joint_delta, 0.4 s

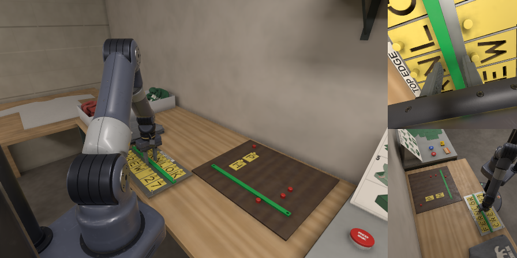R joints -25 55 86 0 39 140, 484 199 30, -1 -1 -100, -91 41 0, 34. Torso joints 549. Base. Camera -200 -370 625, 80 40 -45, 44 -90 -1

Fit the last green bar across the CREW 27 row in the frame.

R553434536499530447500 B500500500
